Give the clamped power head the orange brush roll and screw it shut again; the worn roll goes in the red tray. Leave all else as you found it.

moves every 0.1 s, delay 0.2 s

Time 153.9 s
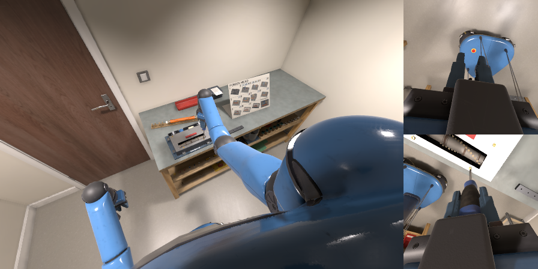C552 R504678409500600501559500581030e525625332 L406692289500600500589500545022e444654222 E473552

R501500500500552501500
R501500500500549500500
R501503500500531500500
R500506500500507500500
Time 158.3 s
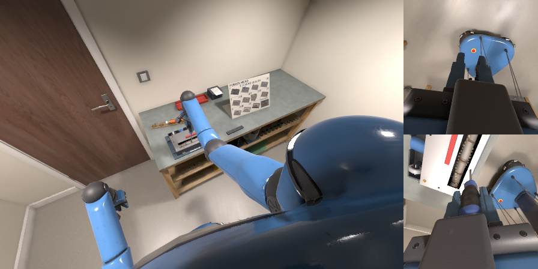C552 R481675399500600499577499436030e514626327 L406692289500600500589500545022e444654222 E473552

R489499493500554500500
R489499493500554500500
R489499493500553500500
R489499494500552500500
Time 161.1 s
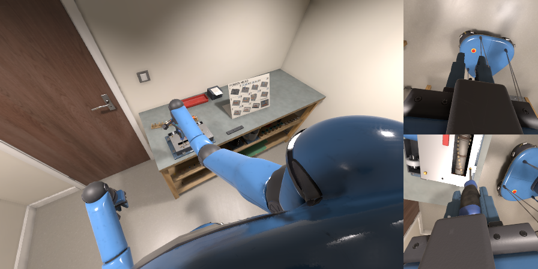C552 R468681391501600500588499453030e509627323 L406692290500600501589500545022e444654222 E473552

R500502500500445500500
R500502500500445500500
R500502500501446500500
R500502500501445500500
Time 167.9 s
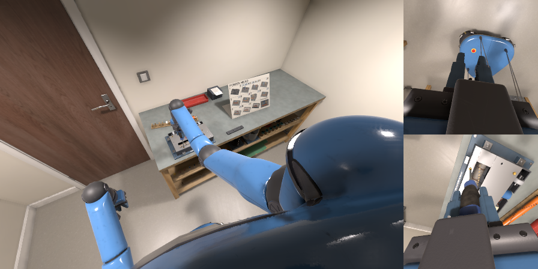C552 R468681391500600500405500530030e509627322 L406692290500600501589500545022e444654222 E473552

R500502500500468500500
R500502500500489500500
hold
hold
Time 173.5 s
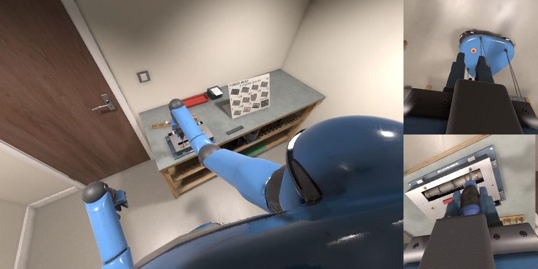C552 R468680390500600499405500469030e509627322 L406692289500600500589500545022e444654222 E473552

hold
R500501500
R500498500
R500494500500504500500
R500494500500524500500
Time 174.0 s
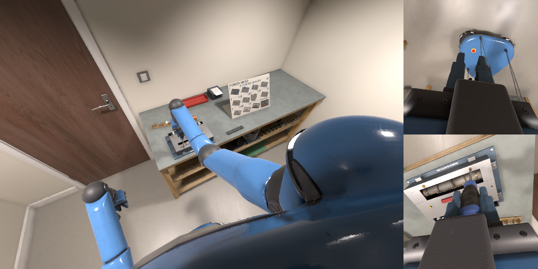C552 R468680390500600499405500469030e509627322 L406692289500600500589500545022e444654222 E473552

R500496500500546500500
R500498499500555500500
R500499500500557500500
R500500500500557500500
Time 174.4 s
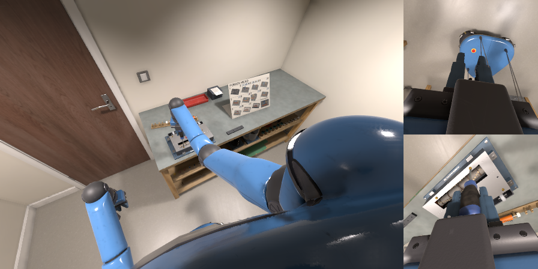C552 R468679390500600499403500526030e509627322 L406692289500600500589500545022e444654222 E473552

R499500500500557500500
R499500500500557500500
R500499500500557500500
R500499500500557500500
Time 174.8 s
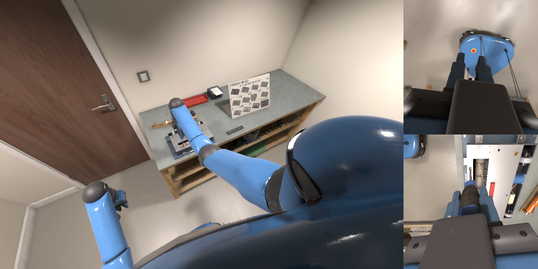C552 R468679390500600500458500591030e509627322 L406692289500600500589500545022e444654222 E473552

R500500500500556500500
R500499500500557500500
R501499500500557500500
R501499501500557500500
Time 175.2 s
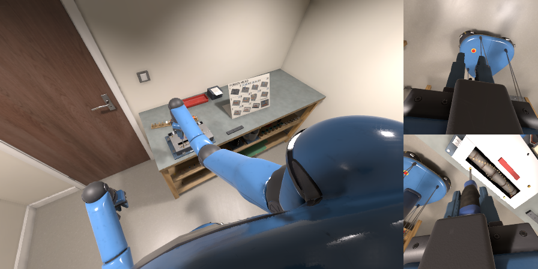C552 R468679391500600500542500591030e509627322 L406692289500600500589500545022e444654222 E473552

R501500500500557500500
R501499500500557500500
R501499500500557501500
R501499500500556501500
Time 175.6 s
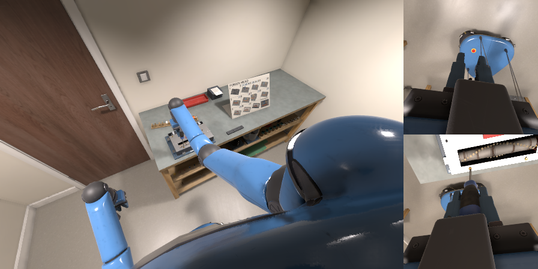C552 R468679391501600500596499527030e509627322 L406692289500600500589500545022e444654222 E473552

R500500499500557500500
R500500499500557500500
R500499499500557500500
R501499499500557500500
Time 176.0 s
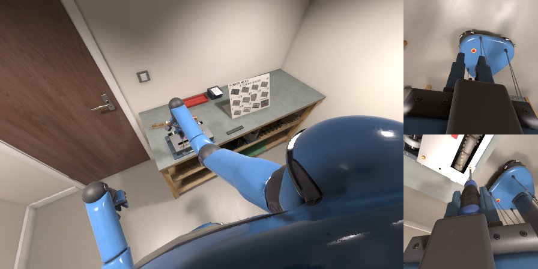C552 R468679391500600500583500444030e509627322 L406692289500600500589500545022e444654222 E473552

R500500500500553500500
R500504500500533500500
R500506500500507500500
R501505500501477500500
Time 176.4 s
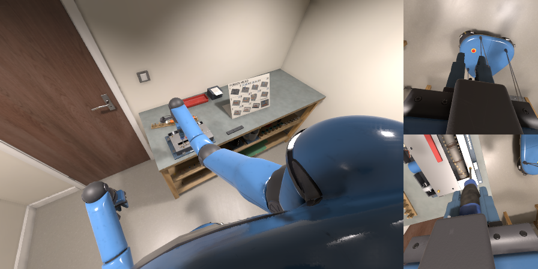C552 R468679391500600499526499403030e509627323 L406692289500600500589500545022e444654222 E473552

R501505500501454500500
R500505501500445500500
R500505501500443499500
R500505501500442499500
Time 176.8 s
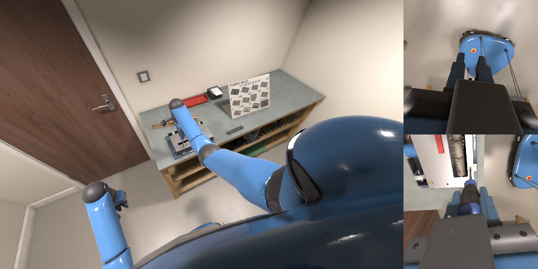C552 R468680391500600500572500431030e509627323 L406692290500600501589500545022e444654223 E473552

R500505501500442500500
R500505500501442500500
R500505500501442500500
R500505501501442500500
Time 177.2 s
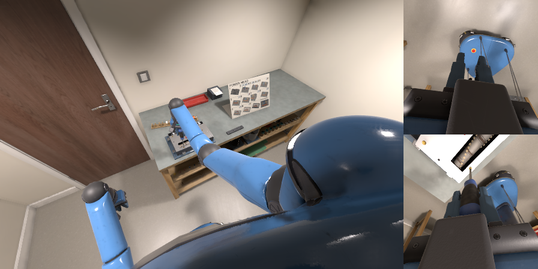C552 R468680391500600500599500511030e509627323 L406692290500600501589500545022e444654222 E473552

R500505501500442500500
R499505500500442500500
R499505500501442500500
R499505500501442500500
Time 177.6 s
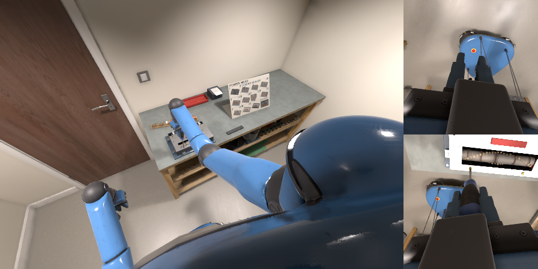C552 R468680391500600500556500583030e509627323 L406692290500600501589500545022e444654222 E473552

R500505500500441500500
R500505500500441501500
R500505500500442501500
R500505499500442500500
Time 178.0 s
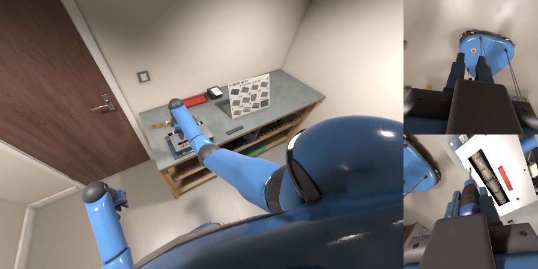C552 R468680391500600500472500596030e509627323 L406692290500600501589500545022e444654223 E473552

R500505499500442500500
R500505500500442500500
R501505500500442500500
R501505500500442500500
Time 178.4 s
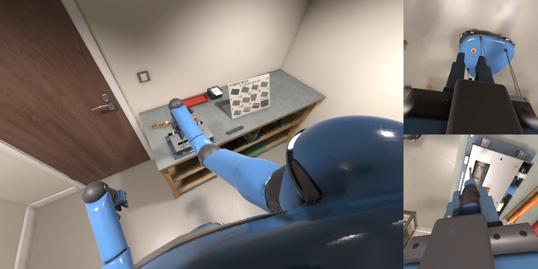C552 R468679391500600500409500541030e509627323 L406692290500600501589500545022e444654222 E473552

R501505500500446500500
R500505500500466500500
hold
R500505500500497500500
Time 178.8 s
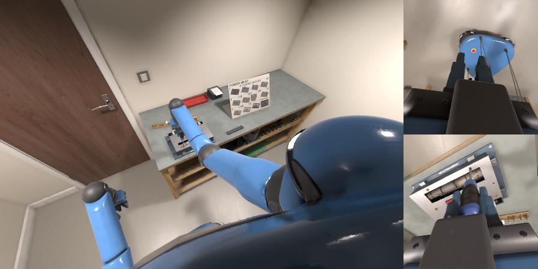C552 R468679391500600500404500472030e509627323 L406692290500600501589500545022e444654222 E473552

hold
hold
R501495500500502501500
R501486500500509501500
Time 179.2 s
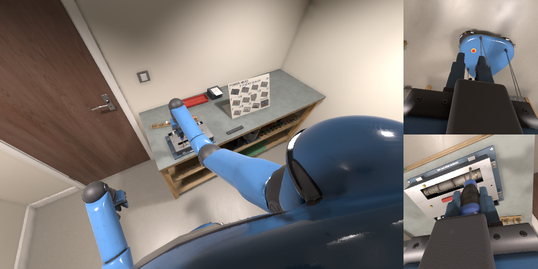C552 R468679391500600500405500470030e509627323 L406692290500600501589500545022e444654223 E473552

R500486500499526500500
R500493500499542500500
R501497500500551500500
R502498500500554499500
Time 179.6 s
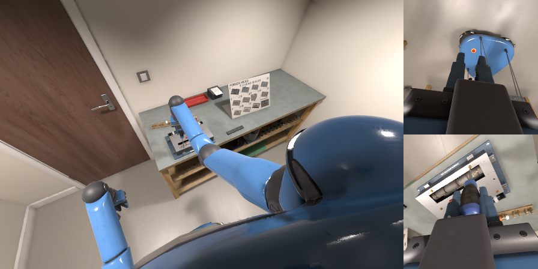C552 R468675390499600499400499507030e509627322 L406692289500600500589500545022e444654222 E473552

R501499501500554499500
R501500501500555500500
R501500501500555500500
R501500501499556500500
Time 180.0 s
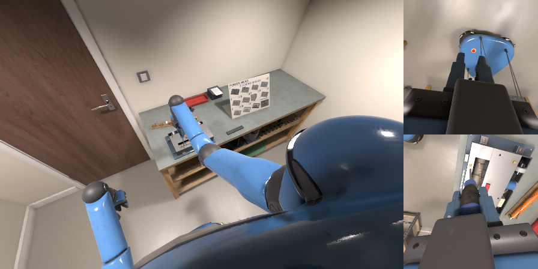C552 R469675391500600500438500578030e509627323 L406692289500600500589500545022e444654222 E473552

R501499500500556500500
R501499500500555500500
R501499500500555500500
R501499501500556500500
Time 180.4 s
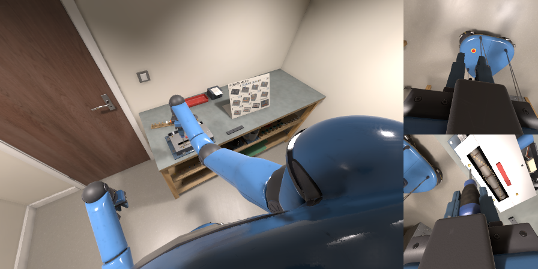C552 R469675391500600500518500598030e510627323 L406692289500600500589500545022e444654222 E473552

R501500501500556500500
R501500501499556500500
R501499500499556500500
R501499500500556500500
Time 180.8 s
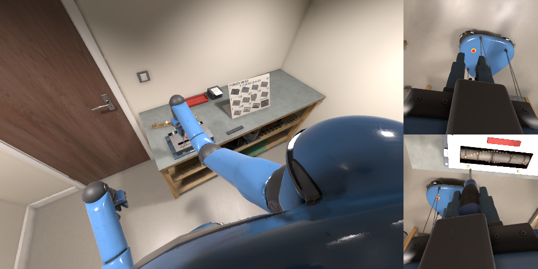C552 R470675392500600499586500551030e510627323 L406692289500600500589500545022e444654222 E473552

R501499501501556500500
R502499501500555500500
R502499500500555500500
R501500500500555500500
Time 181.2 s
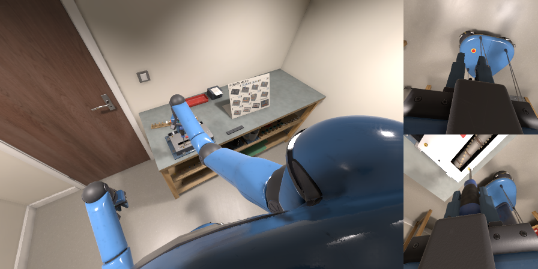C552 R470675392500600500595500469030e510627323 L406692289500600500589500545022e444654222 E473552

R501500501500556500500
R501500501500556500500
R501499500500555500500
R501500500500555500500
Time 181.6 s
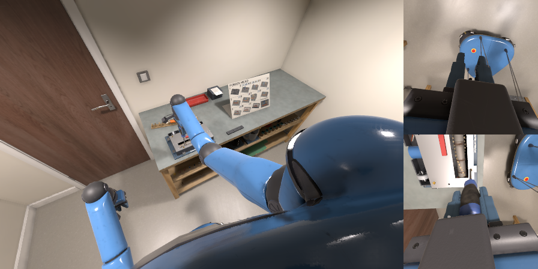C552 R471675392500600499540499408030e510626323 L406692289500600500589500545022e444654222 E473552

R501500501500554500500
R501500501500553500500
R501502501500549500500
R501504500500542500500
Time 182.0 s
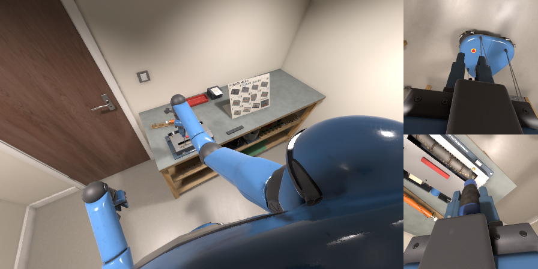C552 R471675393500600499460499409030e510626324 L406692289500600500589500545022e444654222 E473552

R501503500500525500500
hold
hold
R500499499500500500500
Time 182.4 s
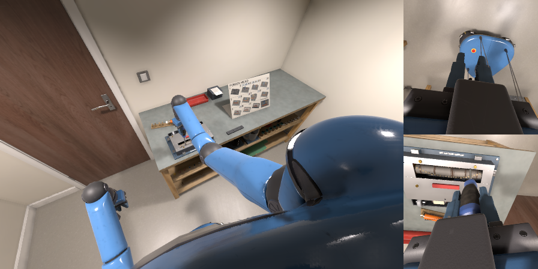C552 R472677393500600499427499432030e511627324 L406692289500600500589500545022e444654222 E473552

hold
R499500499
R494502495
R490504491
R493505493
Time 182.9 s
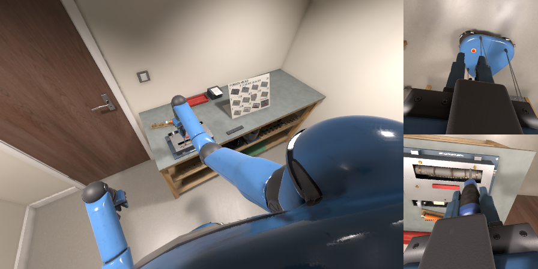C552 R470677392500600499427499432030e510627323 L406692289500600500589500545022e444654222 E473552

R497505497
R500505499500501500500
R501504500500497500500
R501503500500477500500
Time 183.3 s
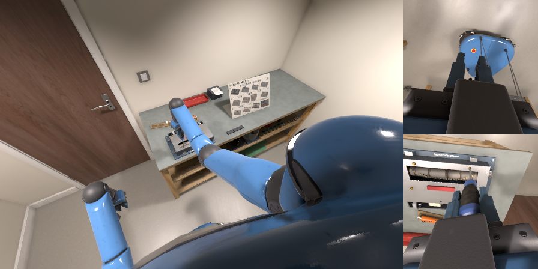C552 R469679390500600500426500432030e509628322 L406692289500600500589500545022e444654222 E473552

R501503500500456500500
R500503500500447500500
R500503501500445500500
R500503501500445500500
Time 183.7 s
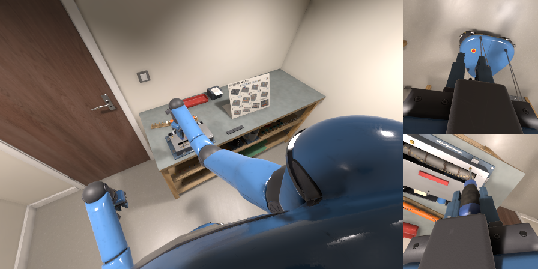C552 R468679391500600500473500404030e509628322 L406692290500600501589500545022e444654222 E473552

R500503501500445500500
R500503501500445500500
R500502501500445500500
R500502500500445500500
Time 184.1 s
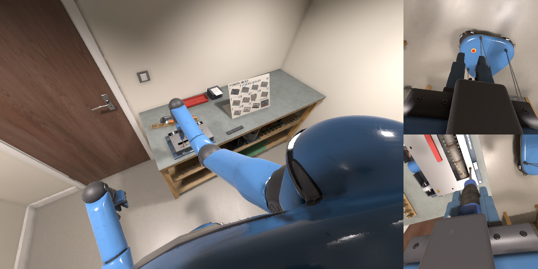C552 R468679391500600500553500415030e509627323 L406692289500600500589500545022e444654222 E473552

R500502500500444500500
R500502500500444500500
R500502500500445500500
R500502500500445500500
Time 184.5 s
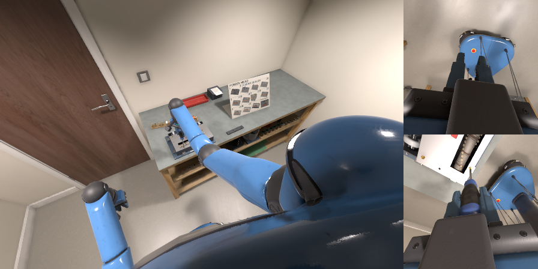C552 R468679391501600500599499483030e509627323 L406692289500600500589500545022e444654222 E473552

R500502500500445500500
R500502500500445500500
R500503500500445500500
R500503500500445500500
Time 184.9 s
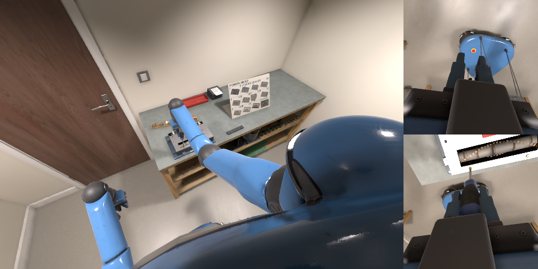C552 R468679391500600500579500561030e509627322 L406692289500600500589500545022e444654222 E473552

R500503500500445500500
R500503500500445500500
R500503500500445500500
R500503500500445500500
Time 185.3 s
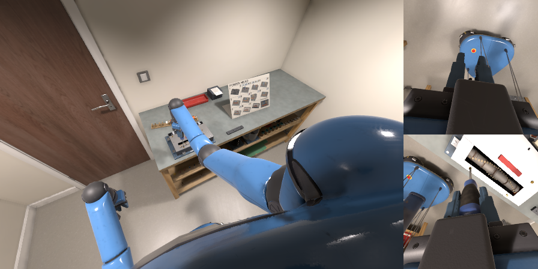C552 R468679391500600500508500600030e509627322 L406692290500600501589500545022e444654222 E473552

R500503499500445500500
R500503499500444500500
R501503499500444500500
R501503500500445500500
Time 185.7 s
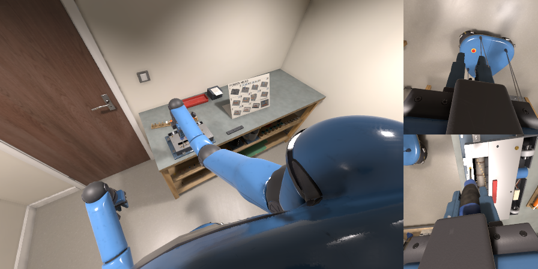C552 R468679390500600500431500572030e509627322 L406692290500600500589500545022e444654222 E473552

R501503500500445500500
R501503500500445500500
R501503500500449500500
R501503500499468500500
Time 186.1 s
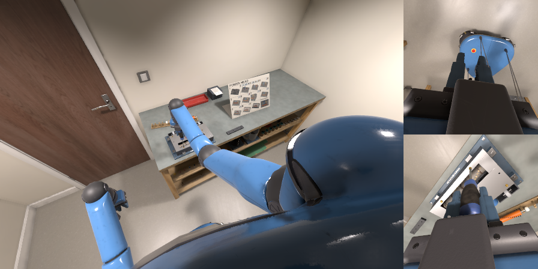C552 R468679390500600500400500497030e509628322 L406692290500600501589500545022e444654222 E473552

hold
R500503500500498500500
hold
R500502500
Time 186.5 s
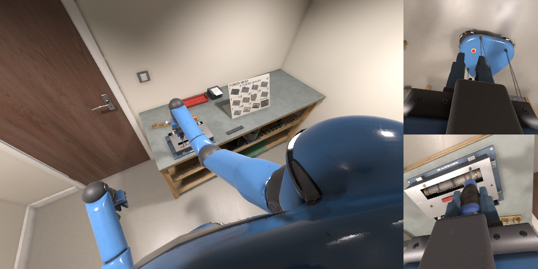C552 R468679390500600500405500470030e509628322 L406692289500600500589500545022e444654222 E473552

R500498500
R500495500500504500500
R500495500500524500500
R500496500500546500500
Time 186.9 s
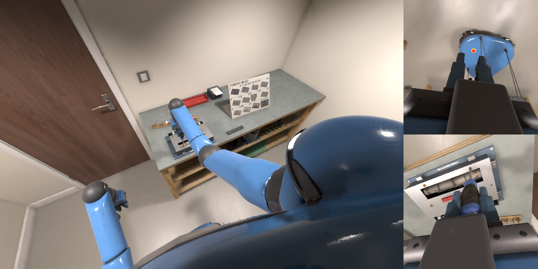C552 R468679390500600500404500472030e509628322 L406692289500600500589500545022e444654222 E473552

R500498500500555500500
R500499500500556500500
R500500500500557501500
R500500500500557501500
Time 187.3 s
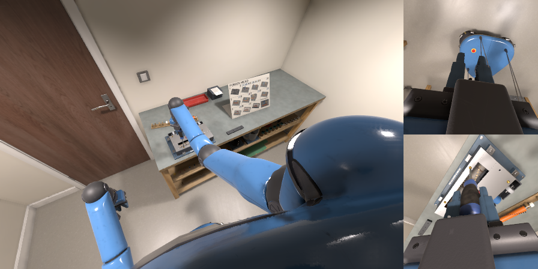C552 R468678390500600500411500546030e509627322 L406692289500600500589500545022e444654222 E473552

R500500500500556500500
R500499500500557500500
R500499500500557500500
R500499500500557500500
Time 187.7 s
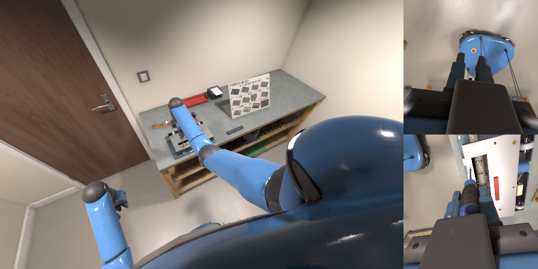C552 R468678390500600500478500598030e509627322 L406692289500600500589500545022e444654222 E473552

R500499500500557500500
R501499500500557500500
R501500500500557501500
R501500500500557501500
